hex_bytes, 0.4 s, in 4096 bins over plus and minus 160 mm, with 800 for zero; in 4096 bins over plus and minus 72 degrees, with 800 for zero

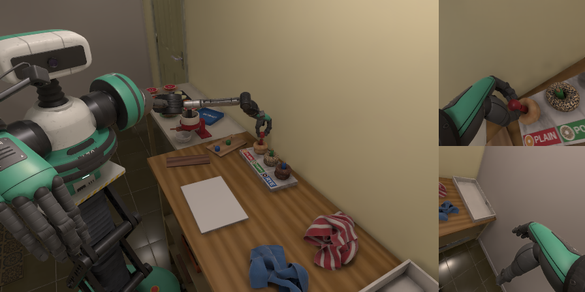R -232 304 267, 0 100 0, 85 0 -53, 96, tips 15 -12 123, 21 106 124, 4 106 125, -13 107 122, -28 104 102. L 217 705 1182, 0 100 1, -87 1 -50, 22, tips 15 -26 125, 24 -63 125, 7 -65 125, -10 -42 59, -21 -41 53. Base. Camera 841, 0 55 83, 100 0 0

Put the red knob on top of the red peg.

8008008008008008000008008008008008008008008008008008008008008008007FD8028A2800800800EDA800800800800800800800800800800800800800800800800800800
